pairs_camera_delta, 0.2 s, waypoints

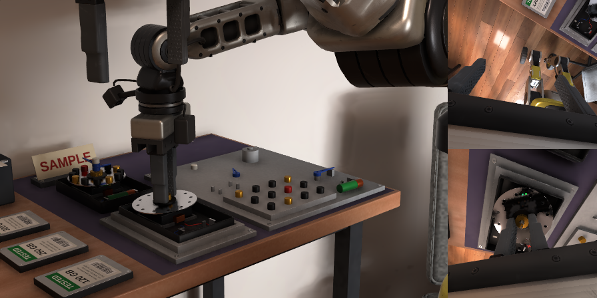R -86 61 1069, 2 96 29, 30 -28 91, 20. L -84 -89 737, 1 96 29, 57 -24 79, 110. Base. Camera 1266, -1 -96 -28

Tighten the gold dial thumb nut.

R: position x=-2 y=+2 z=+1 rotation rx=+0.5 ry=+26.7 rz=+8.3 grip=-6 | L: position x=-1 y=+0 z=+0 rotation rx=+0.0 ry=+0.0 rz=-0.1 | base forward=+0 left=+0 turn_left=+0.0
